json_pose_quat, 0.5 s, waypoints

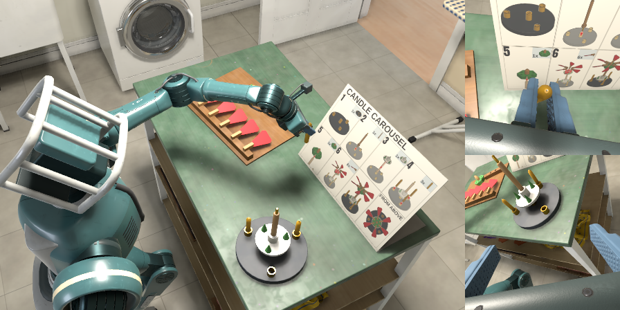R 318 -363 215, 57 65 -50, 58 -75 -31, 110. L 687 150 219, 64 0 -77, 0 -100 0, 13. Base. Camera 224 -644 1180, 17 61 -77, 96 -27 0
{"right": {"position": [0.318, -0.363, 0.215], "rotation": [0.286, -0.841, -0.205, -0.411], "gripper": 0.110}, "left": {"position": [0.687, 0.150, 0.219], "rotation": [0.001, -0.940, 0.001, -0.341], "gripper": 0.013}, "base": [0.000, 0.000, 0.000]}

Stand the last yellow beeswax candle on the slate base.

{"left": {"position": [0.616, -0.039, 0.256], "rotation": [-0.030, -0.936, 0.087, -0.339], "gripper": 0.000}}
